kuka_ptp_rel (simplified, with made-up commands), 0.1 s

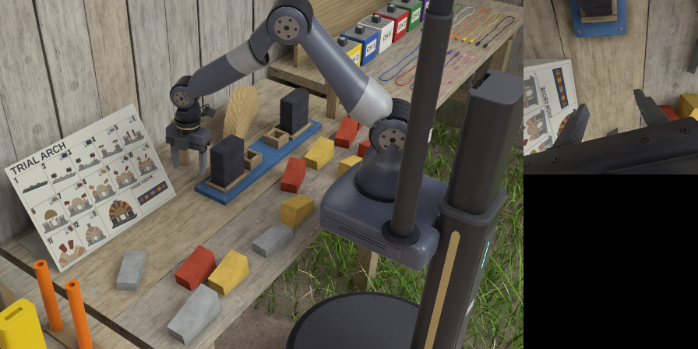R joints -25 51 74 4 54 -81, 531 234 176, -1 6 -100, -97 -24 0, 69. Torso joints 528. Base. Camera -467 1276 1197, 47 -65 -59, -81 -59 1

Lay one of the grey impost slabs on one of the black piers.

PTP_REL {A1 -2.03, A2 1.78, A3 -2.37, A4 0.66, A5 0.54, A6 -0.34}
